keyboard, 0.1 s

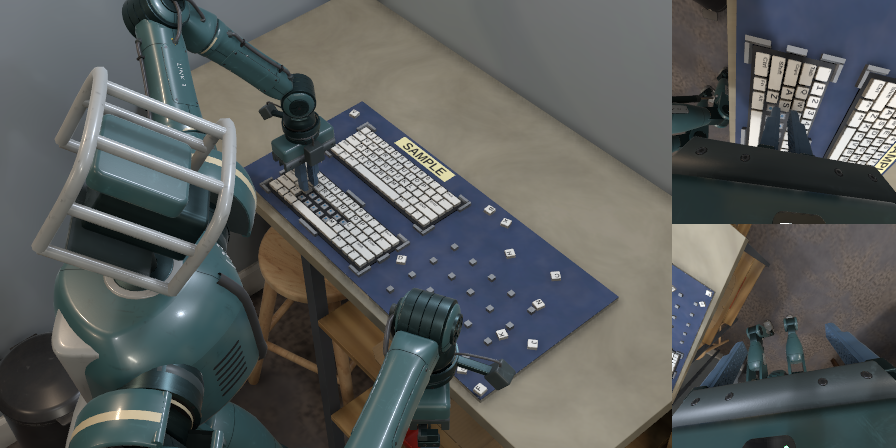R 36 1107 699, 0 100 0, -5 0 -100, 110. L -151 1351 1397, 0 100 0, 81 0 59, 12. Base. Camera 1395, -5 72 69, 100 7 0

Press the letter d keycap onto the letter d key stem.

L> d15 r3 s17 e4 z12
